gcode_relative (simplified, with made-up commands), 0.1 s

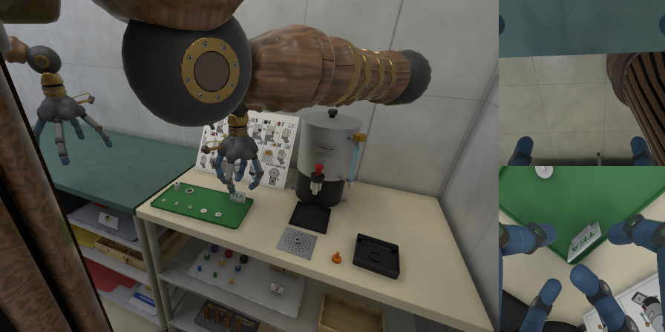R 528 -84 90, 0 0 -100, 100 5 0, 28, tips 0 -50 179, 50 0 179, 0 -2 156, -50 0 179. L 354 475 188, 1 0 -100, 68 -74 0, 195, tips 0 110 179, 110 0 179, 0 -110 179, -110 0 179. Base. Camera -147 -403 548, 82 34 -46, 39 -92 2

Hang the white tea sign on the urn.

T1 G91 G1 X0.0 Y0.0 Z0.0 A0.0 B0.0 C0.0 S14.7
T1 M100 (middle) 0.0 -4.1 -5.3
